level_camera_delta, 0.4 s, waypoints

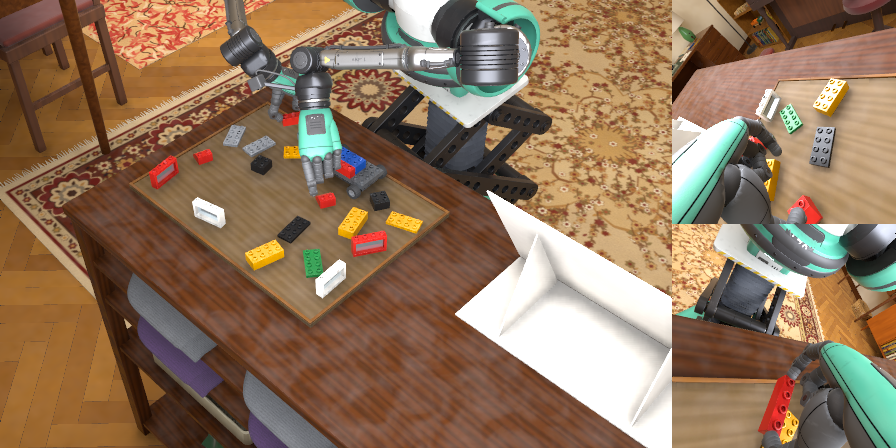R -90 1077 1412, 0 100 -1, 97 1 25, 39, tips 15 10 116, 15 83 116, 6 45 62, -10 42 56, -22 42 51. L -56 1060 1193, 1 100 0, -10 0 99, 40, tips 15 -9 116, 15 -84 117, 6 -43 74, -10 -40 66, -21 -39 60. Base. Camera 1969, -1 70 71, 100 1 0

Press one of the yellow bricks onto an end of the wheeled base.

R555480454499551499485t501512499i501488498m500499501r500499501l500500500 L467508450500550501501t500500500i500500500m500500501r500500501l501500501 B500500500
